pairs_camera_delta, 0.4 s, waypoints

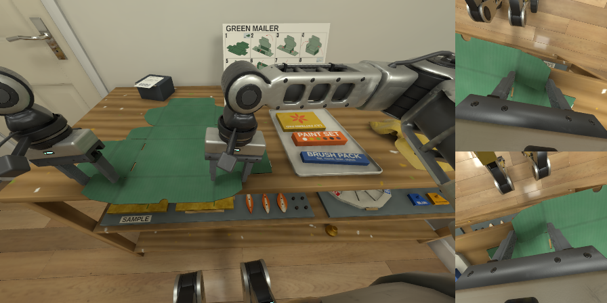R 3 58 365, -10 73 68, -99 -5 -9, 63. L -306 63 359, 10 72 68, -99 9 5, 64. Base. Head -8 46. Camera 1143, 0 -69 -72

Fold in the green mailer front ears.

R: position x=-4 y=-7 z=-7 rotation rx=+0.0 ry=-3.1 rz=+2.5 grip=-4 | L: position x=+4 y=-7 z=-7 rotation rx=+0.0 ry=+3.3 rz=-2.6 grip=-4 | base forward=+0 left=+0 turn_left=+0.0
